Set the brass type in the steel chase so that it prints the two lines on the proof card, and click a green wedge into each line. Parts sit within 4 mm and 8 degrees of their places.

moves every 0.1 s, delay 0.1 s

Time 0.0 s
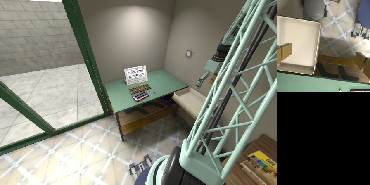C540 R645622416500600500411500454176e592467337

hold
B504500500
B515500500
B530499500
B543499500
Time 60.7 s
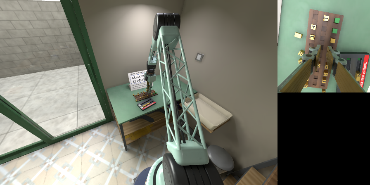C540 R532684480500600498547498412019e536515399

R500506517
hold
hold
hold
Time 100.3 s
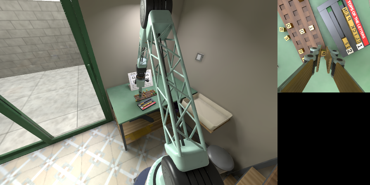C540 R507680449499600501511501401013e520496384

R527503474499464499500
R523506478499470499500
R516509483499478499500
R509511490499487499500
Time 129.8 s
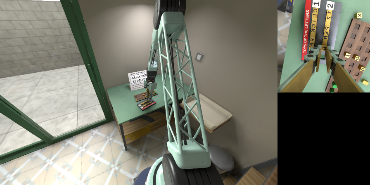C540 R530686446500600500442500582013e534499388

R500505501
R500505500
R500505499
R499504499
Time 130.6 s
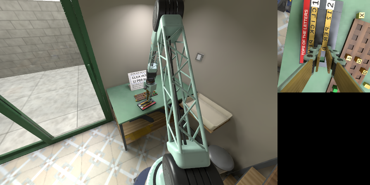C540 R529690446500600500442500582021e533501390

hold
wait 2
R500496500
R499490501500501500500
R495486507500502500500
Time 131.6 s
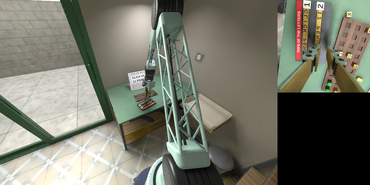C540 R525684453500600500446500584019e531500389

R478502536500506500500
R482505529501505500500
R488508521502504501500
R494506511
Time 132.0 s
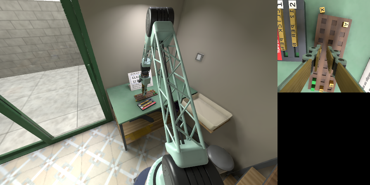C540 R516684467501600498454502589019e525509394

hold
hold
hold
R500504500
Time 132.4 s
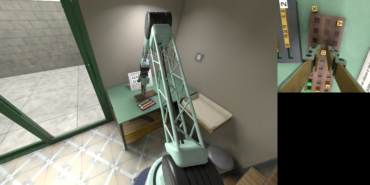C540 R514686470500600500455500589019e524511396

R499508500
R499509500
R500506500
R500503500
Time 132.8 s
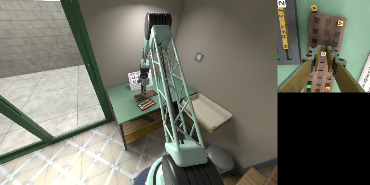C540 R514689470500600500455500589019e524512397

R500502500500500500481
hold
hold
R500500500
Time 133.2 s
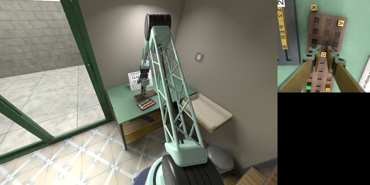C540 R514690470500600500455500589014e524513397

hold
R500495500
R500490500
R500484500
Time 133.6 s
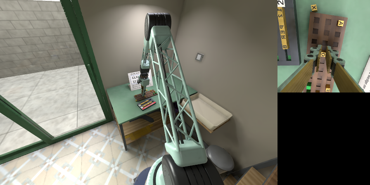C540 R514689470500600500455500589013e524512397

R500482500500499500500
R502486498499492500500
R503492496499484500500
R505496494500474500500
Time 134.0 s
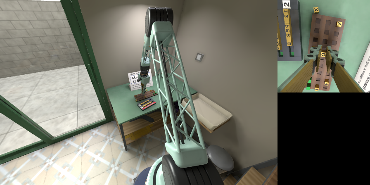C540 R514682470500600500450499587013e525508394

R507496492500466500500
R508497491500463499500
R508498491499462499500
R508498491499462500500
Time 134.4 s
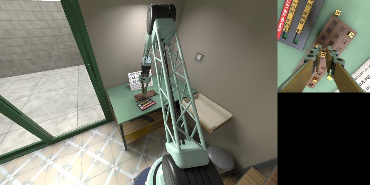C540 R517681466500600501416499554013e526505392

R508499491499462500500
R508499491500462500500
R508500491500462499500
R508500491499462499500
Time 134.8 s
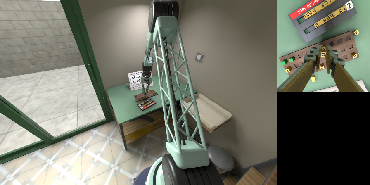C540 R521680462500600500400500497013e529502390

R507500492499462500500
R508500491499462500500
R508500491500462500500
R508500491500461500500
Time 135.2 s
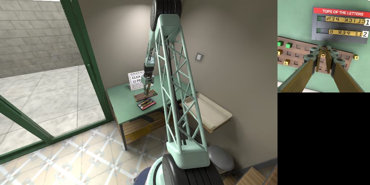C540 R524680458500600500419500441013e530501389

R508500491500461500500
R508500491500462500500
R508500491500462500500
R507501491499462499500
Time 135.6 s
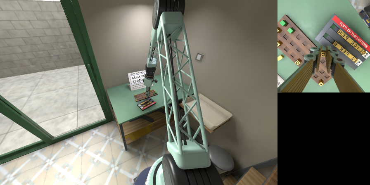C540 R528680455500600501467500406013e533499387

R507502491499462499500
R507503491500462500500
R508505491500463500500
R506506493500470500500
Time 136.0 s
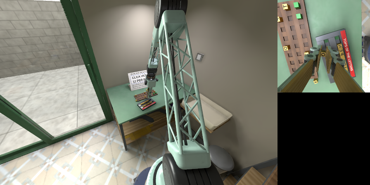C540 R531681451500600500525500403013e535497386

R504506495500479500500
R503508497499488500500
R501510499
R500507501
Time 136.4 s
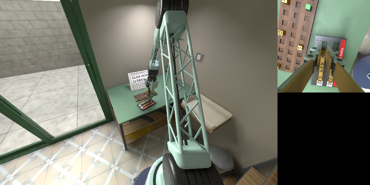C540 R533684448500600500557500418013e536498388

R500502500501500500500
R500499500
hold
hold
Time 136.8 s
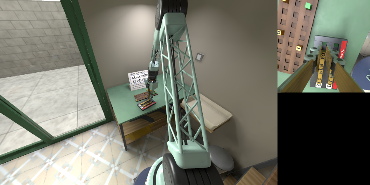C540 R533686448500600500557500418013e536500388

R500502500
R500504500
R501505500
R501505500
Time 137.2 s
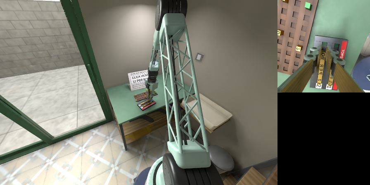C540 R533687448500600500557500418013e536500389

R500505500
R499505499
R498504499
R498503499500500500510
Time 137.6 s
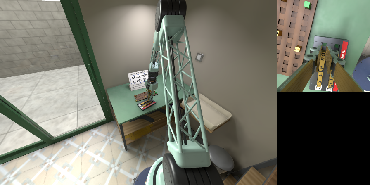C540 R533689448500600500557500418013e536502390

R498502499500500500506
hold
hold
hold
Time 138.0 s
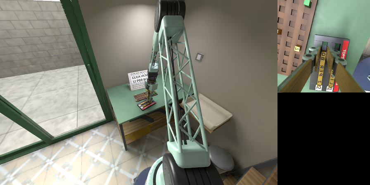C540 R532690448500600500557500418019e535502390

hold
R501495500
R499490500
R490486499500499500500
R480487499500497500500
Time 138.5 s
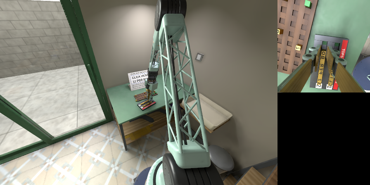C540 R531687448499600500557501418019e535501389

R468491498500496499500
R459496498499496500500
R452499498499495500500
R450500497500495500500
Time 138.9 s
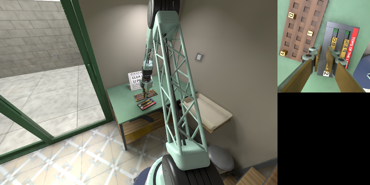C540 R513684447500600500563500422019e523498386

R450501497500495501500
R456502498500495501500
R466505499500497501500
R475507498500498501500
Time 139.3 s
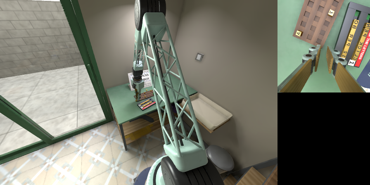C540 R496684446501600500568499427019e512500385

R488505499
R496501500
R500500500500500502500
hold
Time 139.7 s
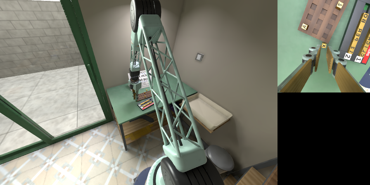C540 R491686445501600500569500427019e507501385

R501500500
hold
hold
R500505500
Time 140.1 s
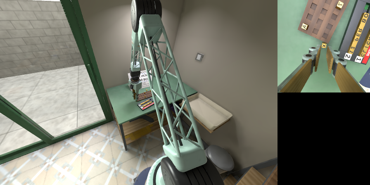C540 R491686445500600500569500427019e508501385

R500511500
R500513500
R500511500
R499507501
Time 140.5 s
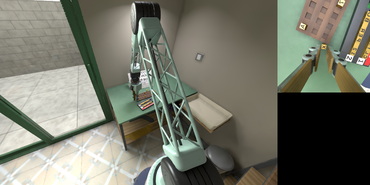C540 R491690445500600500569500427019e507504387

R500504501500500500481
R500501500
hold
hold
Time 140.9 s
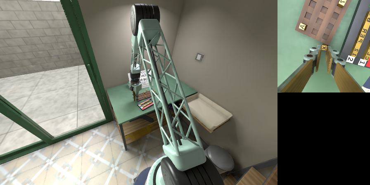C540 R491692446500600500569500427013e507505388

hold
hold
R500499500
R500495500
R500490500
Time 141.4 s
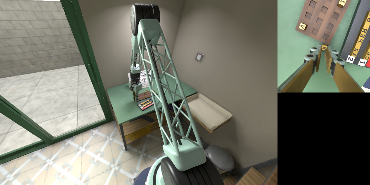C540 R491691446500600500569500427013e507505388

R500484500
R501481500500501500500
R505483500500509500500
R509489501500518500500
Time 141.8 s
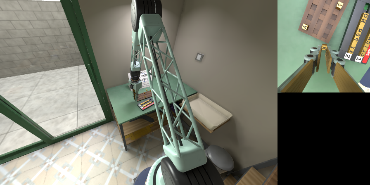C540 R491684446500600500567500426013e508501385

R514491501499529500500
R518492502499538500500
R520494502500542500500
R521497502500543500500
